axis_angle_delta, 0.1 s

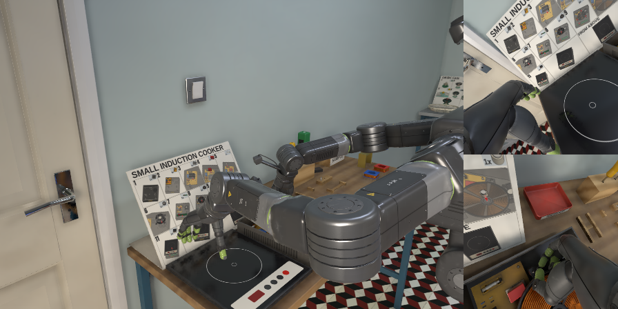R 545 100 50, -7 38 -92, 59 -73 -34, 0, tips 18 35 106, 19 54 107, 7 44 66, -10 42 59, -21 40 54. L 453 471 133, 0 0 -100, -100 -1 0, 96, tips 15 12 123, 21 -106 124, 4 -106 125, -13 -107 122, -28 -104 102. Base. Camera -135 940 627, 69 -65 -32, -69 -72 -2

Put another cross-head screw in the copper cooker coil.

right position: 0.0 0.0 0.2; gripper: 0.0; thumb: 0.1 0.4 -0.2; index: 0.1 -0.3 -0.1; middle: 0.0 0.0 0.1; ring: -0.1 0.0 0.0; little: 0.0 0.0 0.0
left position: 0.0 0.0 0.0; rotation: -0.13 -0.99 0.09 0.1
base: 0.0 0.0 0.0
